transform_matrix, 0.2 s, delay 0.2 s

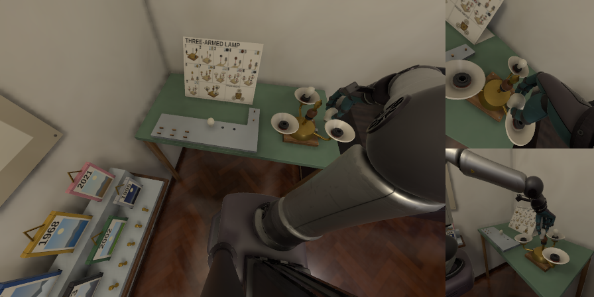R 472 -198 1002, 0 0 -100, 100 8 0, 31, tips 15 24 124, 24 70 125, 6 70 125, -10 43 56, -22 42 51. Base. Camera 7 163 1427, 49 7 -87, 14 -99 0
matrix: -0.079 0.997 0.004 0.472 0.997 0.079 -0.003 -0.198 -0.003 0.004 -1.000 1.002; gripper: 0.031; thumb: 0.015 0.024 0.124; index: 0.024 0.070 0.125; middle: 0.006 0.070 0.125; ring: -0.010 0.043 0.056; little: -0.022 0.042 0.051
base: 0.000 0.000 0.000

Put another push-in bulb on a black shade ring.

matrix: 0.166 0.986 0.001 0.469 0.986 -0.166 -0.005 -0.284 -0.005 0.002 -1.000 0.976; gripper: 0.017; thumb: 0.015 0.033 0.122; index: 0.023 0.064 0.124; middle: 0.006 0.066 0.124; ring: -0.010 0.042 0.056; little: -0.021 0.042 0.051
